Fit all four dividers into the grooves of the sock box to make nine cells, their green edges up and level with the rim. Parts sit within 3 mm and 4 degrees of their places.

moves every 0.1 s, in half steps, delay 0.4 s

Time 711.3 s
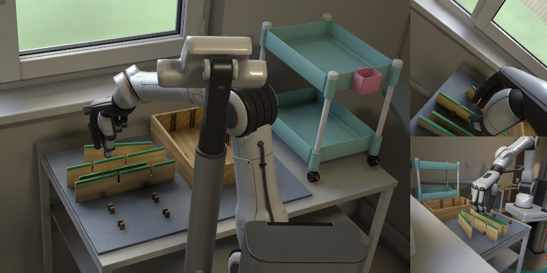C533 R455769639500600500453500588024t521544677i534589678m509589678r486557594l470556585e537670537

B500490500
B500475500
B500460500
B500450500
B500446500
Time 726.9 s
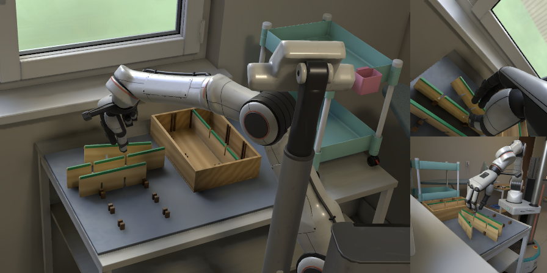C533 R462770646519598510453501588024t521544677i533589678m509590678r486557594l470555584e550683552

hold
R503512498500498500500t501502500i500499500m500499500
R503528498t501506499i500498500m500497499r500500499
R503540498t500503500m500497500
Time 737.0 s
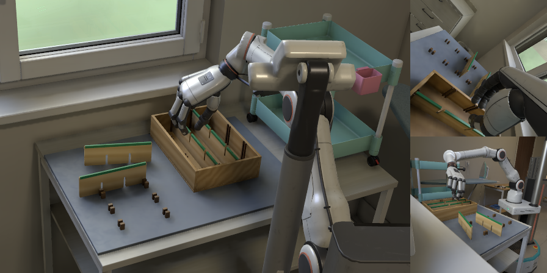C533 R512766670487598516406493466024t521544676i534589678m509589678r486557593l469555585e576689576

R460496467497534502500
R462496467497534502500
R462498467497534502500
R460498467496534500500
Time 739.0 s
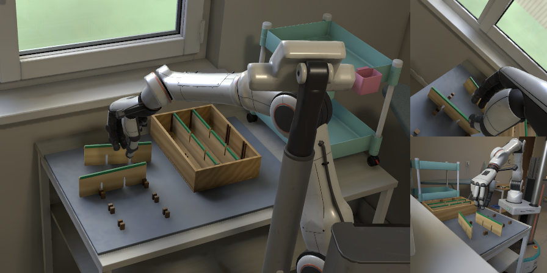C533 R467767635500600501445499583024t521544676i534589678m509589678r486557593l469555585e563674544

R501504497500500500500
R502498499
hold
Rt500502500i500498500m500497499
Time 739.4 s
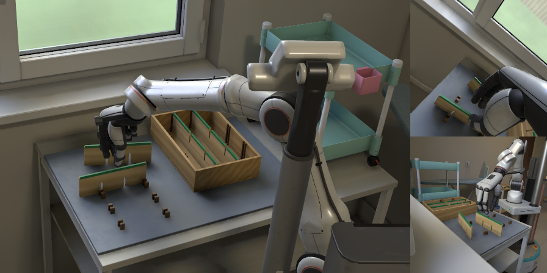C533 R463772632500600500453500588024t521544676i534589678m509589678r486557593l469555585e560675544

R502510499t501502500i500499500m500498499
R501526497t501507498i499497499m500496498r500500498l501501498
R501540497t500499500i500499500m500501500r500500501l501500500
R502544499t500504499i500498499m500498499r500500499l501500499
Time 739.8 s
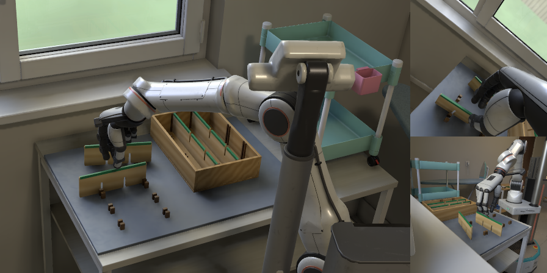C533 R462772632500600500453500588023t521544676i534589678m509589678r486557593l469555585e560675544

R503538498t500497501i500500501m500501501r500500501l500500501
R503524498t500502501i500496501m500497501
R502506499i500497501m500497501
Rt500503500i500494499m500496500
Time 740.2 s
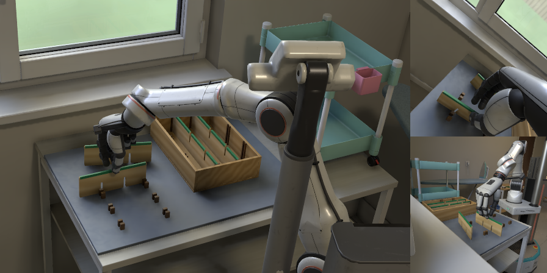C533 R462780632500600500453500588018t521547676i534587678m509587677r486557593l470555584e558677546

R502498499t500505500i500493499m500495500
Rm500495500
Rt500504500i500496500m500495500
Rt500504500i500496500m500495500
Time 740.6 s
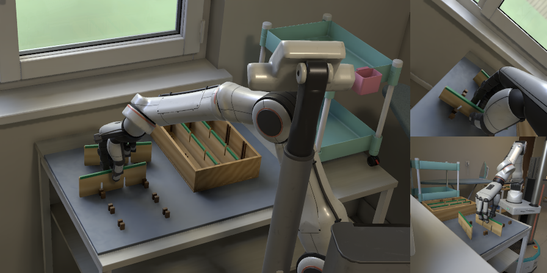C533 R462783632500600500453500588013t522549677i534583678m509583678r486557593l470556584e557677546

Rt499500500i500501500m500495500
Rt500505498i499498499m500498499l500500499
Rt501513496i499496498m499496497r499500496l500500496
Rt502519493i498492497m499494495l501501496
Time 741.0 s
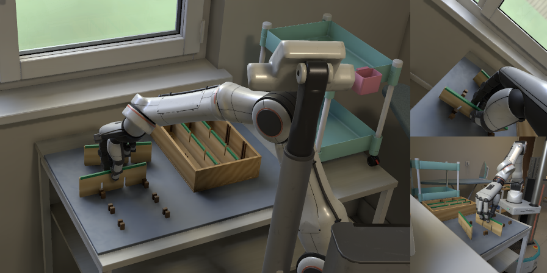C533 R462783632500600500453500588003t522553677i534577678m509577678r486557593l470556584e557677546

R502496499t502516494m499494496r500500496l501501496
R502482499i498491497m500492496r500500496l501501496
R502466499r500501496
R502442499r500501496l501501497
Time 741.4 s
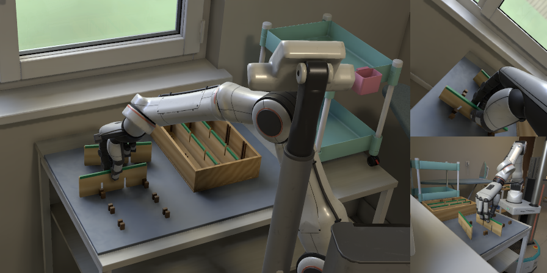C533 R462783632500600500453500588000t522555676i534577678m508577678r486557590l470556581e557677546

R503422501t501516495i498492497m499493497r500501496l500501497
R509406506
R521406518r500501496l500501497
R544426539502500499500
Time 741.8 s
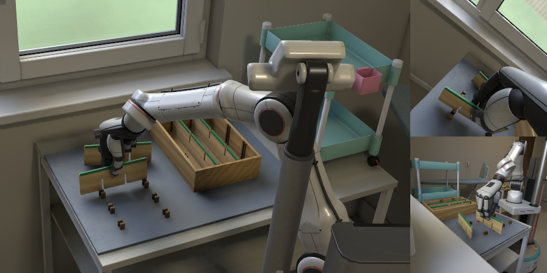C533 R462777632500600500453500588000t522555676i533576678m509576677r486557586l470557577e559676545

R567454557
R578480566502500499500t502516495r499502498l500501499
R582492573
R581500571503500501500
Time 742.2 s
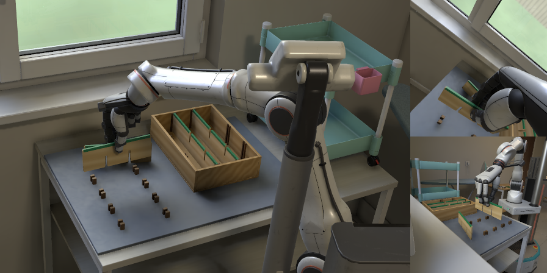C533 R467758636500600501453499588000t521555676i533576678m509576677r486558581l469559574e564673543

R581500571504500500500
R583498570
R580498570504502500500
R580498570506502498500
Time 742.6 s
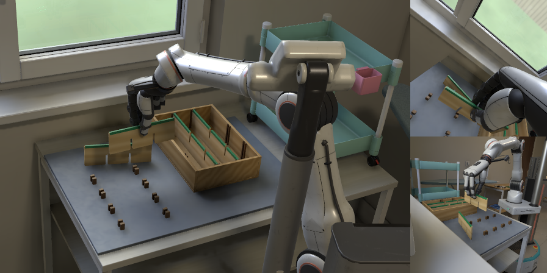C533 R484756652500600502452498588000t521555676i533576678m509577677r486560580l469560573e570673546

R581498567
R582498569504500500500
R578500566504500500500
R567504557504500500500
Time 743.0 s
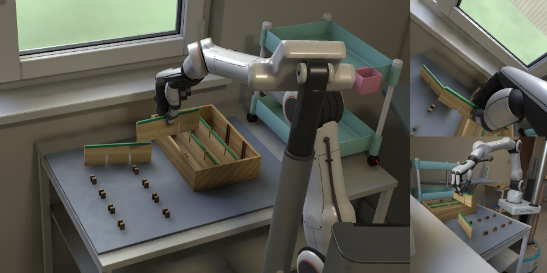C533 R502756668501600504453496588000t521555676i533576678m509577677r486560580l469560573e573674551

R552510545
R533514526
R520514513
R509508504
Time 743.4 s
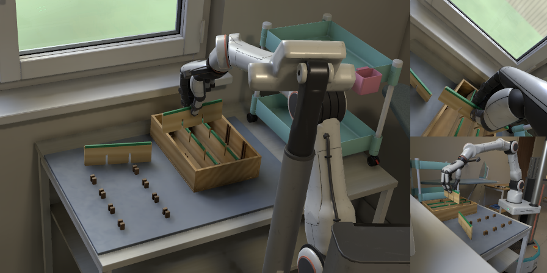C533 R518757683501600506452495588000t521555676i533576678m509577677r486560580l469560573e576676558

R503502501502500499500
hold
hold
R501502497500502500500
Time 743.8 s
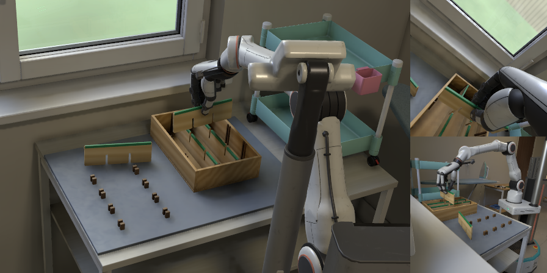C533 R523760687501600507452494588000t521555676i533576678m509577677r486560580l469560573e577677561

R500508496498504501500
R500512496
R501510497
R501510497
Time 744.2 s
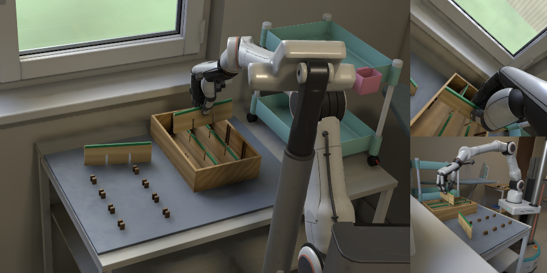C533 R523760687501600507453494588000t521555676i533576678m509577677r486560580l469560573e577677561

R499510498
R498510497
R497508495
R500508496499500503500
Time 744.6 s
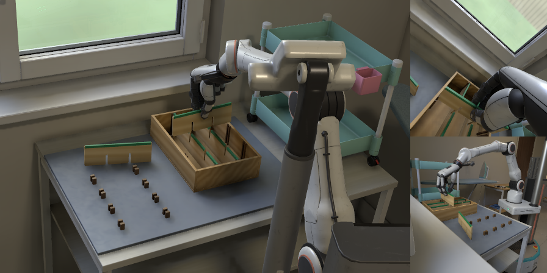C533 R522763687501600506454495589000t521555676i533576678m509577677r486560580l469560573e577678561

R504508500499500506500
R507512500497500507500
R507514500
R506508501499500503500
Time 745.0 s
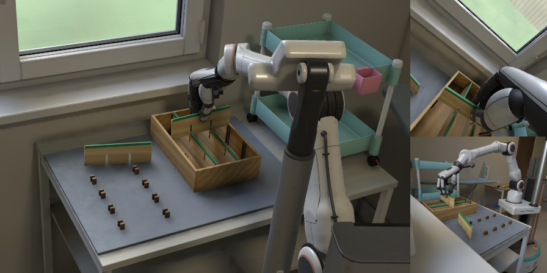C533 R521766686501600506454495589000t521555676i533576678m509577677r486560580l469560573e576678562

hold
hold
hold
R502502499499500503500
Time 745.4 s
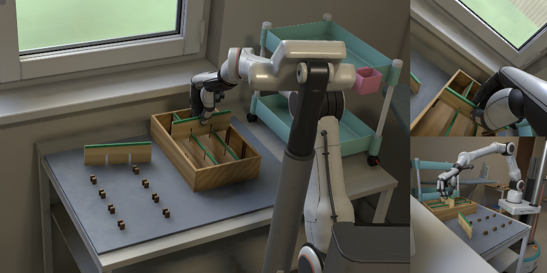C533 R522769687497600505454495589000t521555676i533576678m509577677r486560580l469560573e577679563

R504508500
R504518500499502503500
R502524499
R501530497
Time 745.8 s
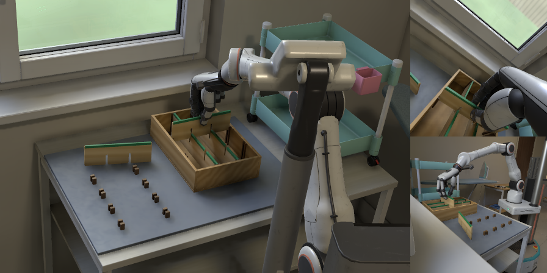C533 R522769687497600505454494589000t521555676i533576678m509577677r486560580l469560573e577679563

R501530497
R502530499
R503528498
R503522498
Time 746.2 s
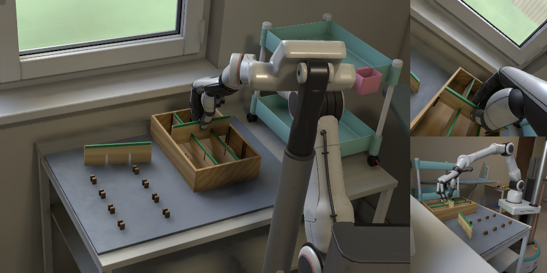C533 R522774687495600504455494589000t521555676i533576678m509577677r486560580l469560573e577680564

R502514499t502511497i499494498m500494498r500501499
R502504499500500500500t501504499i500498499m500498499r500501500
R501500497t500499500i500501500m500501500r500499500
R501500497t500499500i500501500r500499500
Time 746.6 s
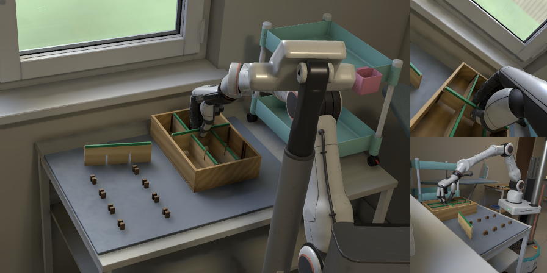C533 R523781687496600504455494589000t521555676i533576678m509577677r486560580l469560573e576681566

Rt500498500i500502500m500502500
Rt500498500i500502500m500503500
Rt500495500i500506500m500507500r500500502l500499502
Rt500495500i500506500r500497504l500500504
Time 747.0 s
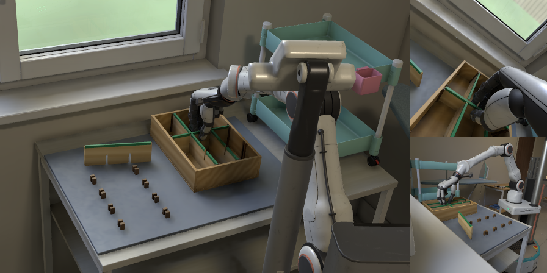C533 R522782687496600504455494589003t521553677i533578678m509578678r486559580l469560573e576681567

Ri500505500r500498508l500498505
R502494499r500499506l501497508
R502480499t500496500i500505500m500504500r500500504
R501460497t500496500m500504500r500500503l501499503
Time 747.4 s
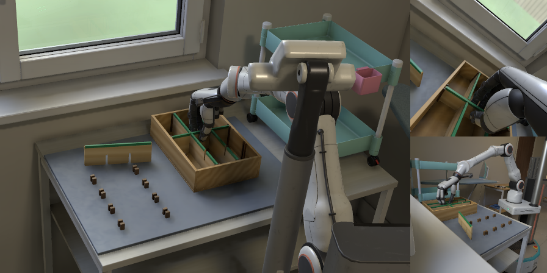C533 R522782687496600504455494589013t521549677i533583678m509584678r486558582l469559574e576681567

R492436495r500500503l501500502
R477426491r500500503l501500502
R448438479499504498500r500500503
R422466467496510498500r500500503l500499502
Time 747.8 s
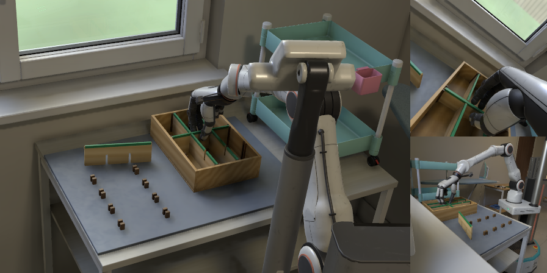C533 R522778687495600504455494589022t521545677i533588678m509588678r486557589l469556582e576680565

R407486462498512497500
R404494462499510498500
R404498462499510498500
R404498462497512499500
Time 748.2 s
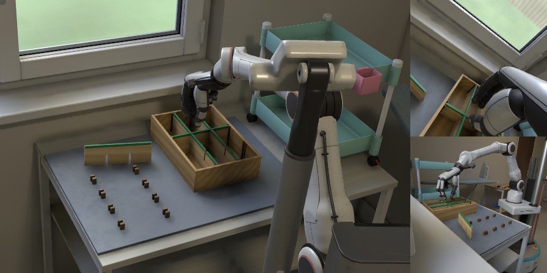C533 R511766683496600503458496591024t521544676i533589678m509589678r486557592l470556584e573678561

R405498463497512499500
R407498462499510498500
R411502462499510498500
R416506466499508498500
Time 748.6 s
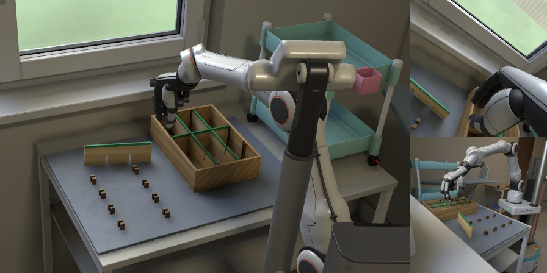C533 R490766674498600502466498594024t521544676i533589678m509589678r486557593l470555585e564681560

R432514472499506498500
R450522477498504501500
R473522487
R490518495501502502500
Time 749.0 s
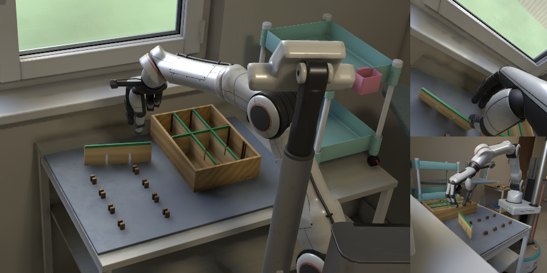C533 R470766667500600501474499597024t521544676i533589678m509589678r486557593l470555585e554686561

R499510498
R501502497500500500500
hold
hold
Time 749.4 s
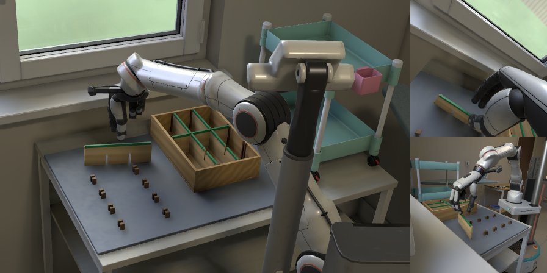C533 R463771664500600500477500597024t521544676i533589678m509589678r486557593l470555585e549689561

R502514499t500502500i500498500m500497500
R501528497i501500500m500499500
R502540496t501507498i500497499m500497498r500501498l501501498
R502540499t500504500i500496500m500496500r500500501l501500500
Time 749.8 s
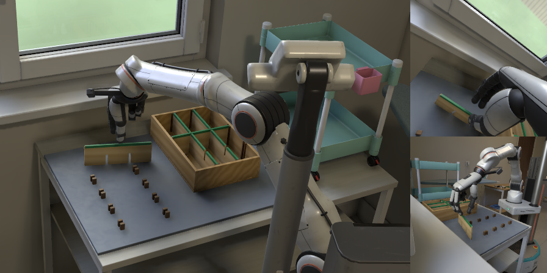C533 R462772663500600500477500597024t521544676i533589678m509589678r486557593l470555585e549690561

R503534498r500500501
R502520499m500497501l500500501
R502506499t500503500i500496500m500495500
Rt500504500i500496500m500495500
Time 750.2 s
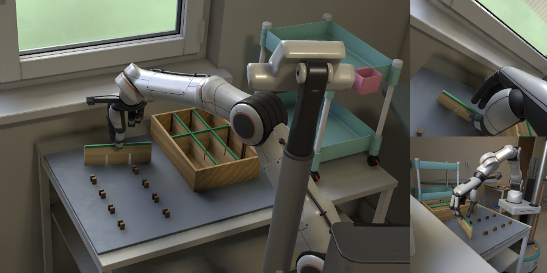C533 R462780663500600500477500597016t522549675i534587677m509586677r486557593l470556584e547691562

R503498498t500504500i500496500m500495500
Rt500504500i500496500m500495500
Rt500504500i500496500m500495500
Rt500499500i500495500m500500499
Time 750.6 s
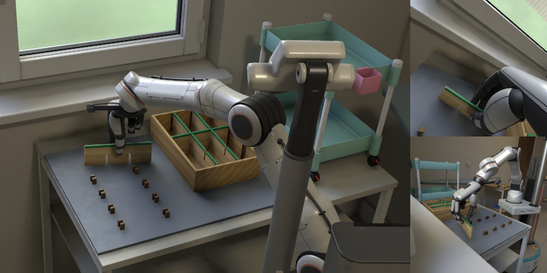C533 R462783664500600500477500597008t521551676i534582678m509580678r486557594l470556585e547692563

R501498497i500495500m500501499
Rt500504499i500499500m500497499
Rt501512497i499498499m500494499r500500497l500500497
Rt502519494i498495497m499491497r500500496l501500496
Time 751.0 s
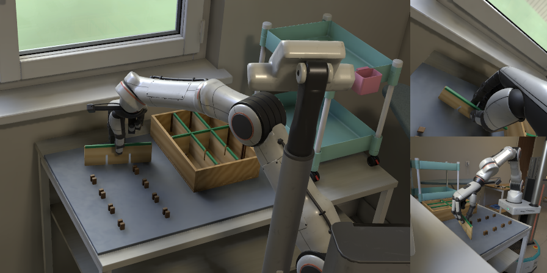C533 R463783663500600500477500597003t521553677i534578678m509577679r486557594l470556585e547691563

R502496499t502519494i498493497m499491496r500500496
R502484499i498492497m499490495r500500496l501501496
R502466499r500500496
R502446499r500500496l501501497
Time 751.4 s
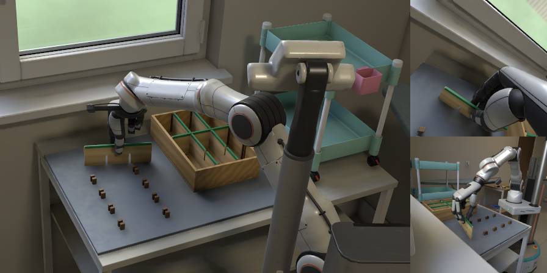C533 R462783663500600500477500597000t522555676i534577678m509576678r486557591l470556583e547692563

R503432498r499501496l500501497
R506414498
R516408499t501517494r500501496l500501497
R545422500500496500500
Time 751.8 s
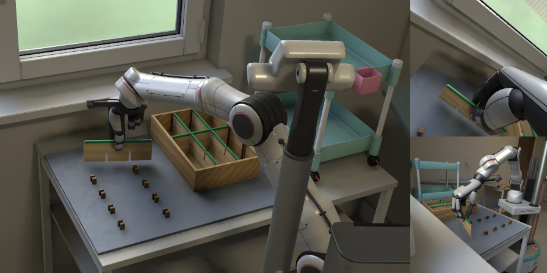C533 R462777663500600500477500597000t522555676i533577678m509576678r486557587l470557578e548690562

R577446501502494499500r500501497l500501497
R595472501502492499500
R599488499502490499500r499502498l500501498
R599496499502488499500
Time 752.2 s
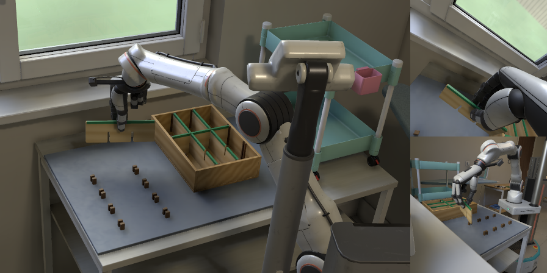C533 R467759663500600501475499597000t522555676i533577678m509576678r486558582l470558575e553685559

R602496499502488499500
R602496499503490498500r500502499
R602498499503490498500
R602498499502490499500
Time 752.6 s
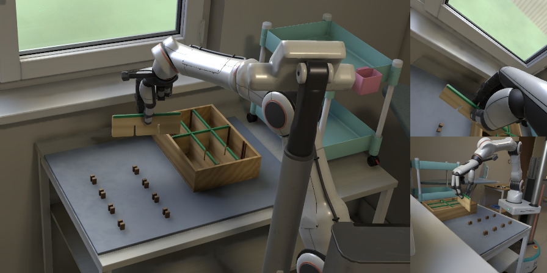C533 R488756664500600503468498595000t522555676i533577678m509576678r486559580l469559573e566676552

R600498500501490497500
R597500500502490496500
R589502498502492499500
R575506499502494499500
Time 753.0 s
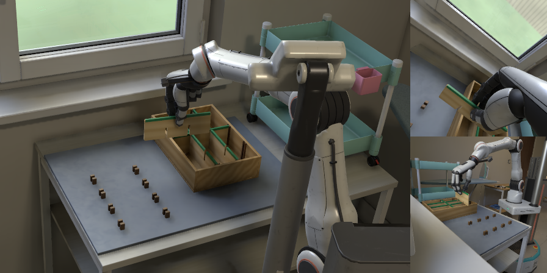C533 R510756664501600505460495592000t522555676i533577678m509576678r486561579l469559572e577671545

R559510500
R537514498499498498500
R519514497
R507508500
